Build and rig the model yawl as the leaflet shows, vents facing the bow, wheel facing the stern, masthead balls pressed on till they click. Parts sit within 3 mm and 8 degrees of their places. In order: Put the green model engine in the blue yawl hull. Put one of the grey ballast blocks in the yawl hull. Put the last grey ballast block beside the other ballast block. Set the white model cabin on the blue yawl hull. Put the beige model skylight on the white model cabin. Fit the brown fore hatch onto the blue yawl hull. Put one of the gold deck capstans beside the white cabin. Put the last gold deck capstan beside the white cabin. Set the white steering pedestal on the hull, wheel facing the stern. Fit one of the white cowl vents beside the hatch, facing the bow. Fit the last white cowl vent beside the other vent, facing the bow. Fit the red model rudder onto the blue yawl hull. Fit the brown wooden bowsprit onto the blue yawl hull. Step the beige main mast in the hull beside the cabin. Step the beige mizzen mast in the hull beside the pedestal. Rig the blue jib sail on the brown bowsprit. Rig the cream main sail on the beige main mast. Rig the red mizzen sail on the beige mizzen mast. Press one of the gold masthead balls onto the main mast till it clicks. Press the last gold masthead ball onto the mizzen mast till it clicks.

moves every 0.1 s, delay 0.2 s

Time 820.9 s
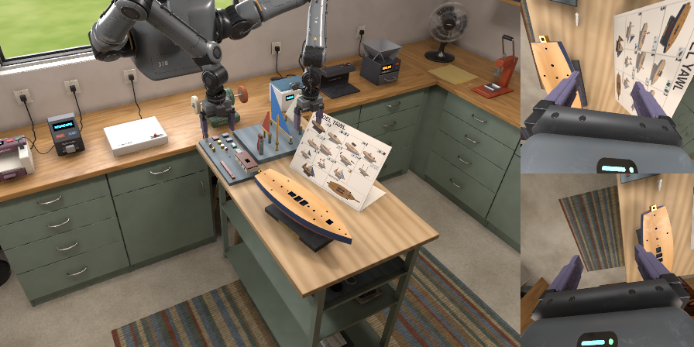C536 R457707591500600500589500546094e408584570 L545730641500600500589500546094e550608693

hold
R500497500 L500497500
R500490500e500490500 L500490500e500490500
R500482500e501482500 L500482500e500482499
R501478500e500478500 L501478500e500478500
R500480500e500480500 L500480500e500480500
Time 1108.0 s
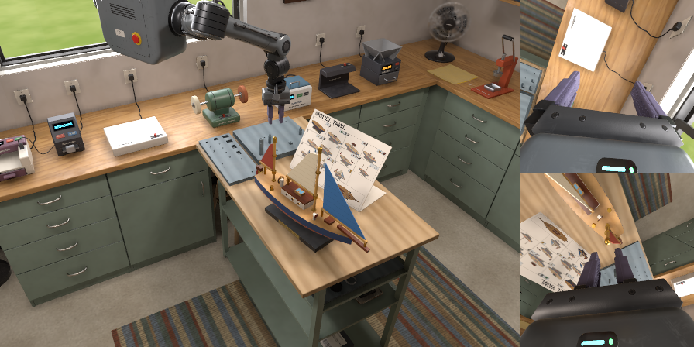C536 R510702604500600500401500484029e460597564 L336693786476594475433503574094e304578776

R500499500500500500540
R500501500500500500530
hold
R500500500
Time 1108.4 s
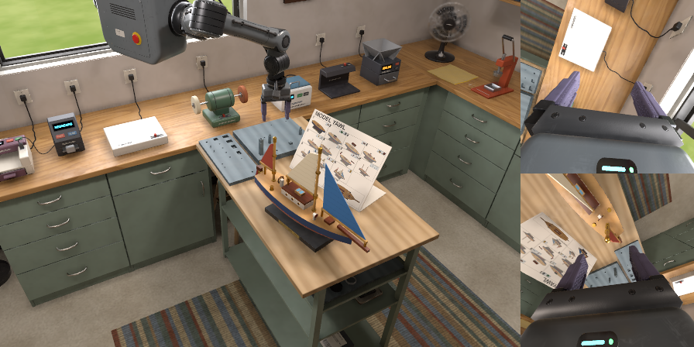C536 R509700604500600500401500484083e458595564 L336693786476594475433503574094e304578776

hold
hold
hold
hold
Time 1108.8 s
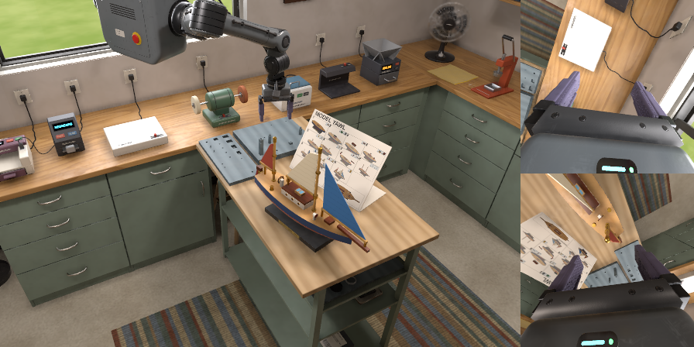C536 R509700604500600500401500484094e459595564 L336693786476594475433503574094e304578776

hold
hold
hold
hold
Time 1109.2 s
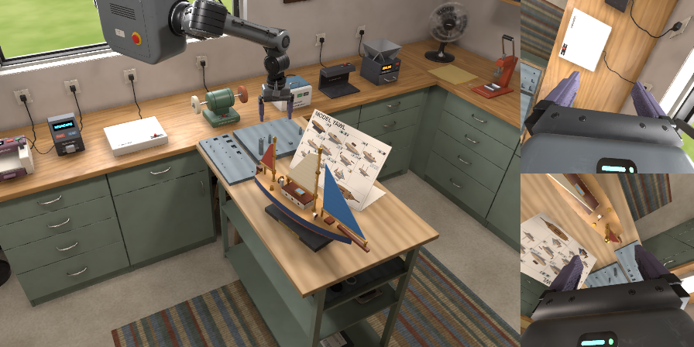C536 R509700604500600500401500484094e458595564 L336693786476594475433503574094e304578776

done
